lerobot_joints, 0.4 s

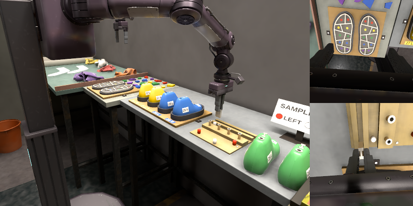R joints 91 48 -118 67 -64 11 20, 554 -395 83, 1 0 -100, -100 -3 -1, 9. L joints 143 51 -143 98 -79 29 125, 483 357 329, 0 0 -100, 0 -100 0, 110. Torso joints 871. Base. Camera -178 -926 430, 55 76 -35, 81 -59 0
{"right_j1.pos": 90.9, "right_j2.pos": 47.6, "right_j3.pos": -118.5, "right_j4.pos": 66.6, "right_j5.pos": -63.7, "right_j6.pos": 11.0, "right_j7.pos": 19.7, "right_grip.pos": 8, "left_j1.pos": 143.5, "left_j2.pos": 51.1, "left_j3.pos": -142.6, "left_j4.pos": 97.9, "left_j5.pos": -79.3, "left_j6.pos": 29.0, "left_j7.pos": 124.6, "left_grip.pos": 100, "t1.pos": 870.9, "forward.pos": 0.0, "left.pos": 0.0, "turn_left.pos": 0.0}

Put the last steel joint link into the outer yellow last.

{"right_j1.pos": 97.0, "right_j2.pos": 46.7, "right_j3.pos": -116.1, "right_j4.pos": 80.0, "right_j5.pos": -69.9, "right_j6.pos": 7.9, "right_j7.pos": 16.9, "right_grip.pos": 0, "left_j1.pos": 143.4, "left_j2.pos": 51.1, "left_j3.pos": -142.6, "left_j4.pos": 97.7, "left_j5.pos": -79.2, "left_j6.pos": 29.0, "left_j7.pos": 124.6, "left_grip.pos": 100, "t1.pos": 870.9, "forward.pos": 0.0, "left.pos": 0.0, "turn_left.pos": 0.0}
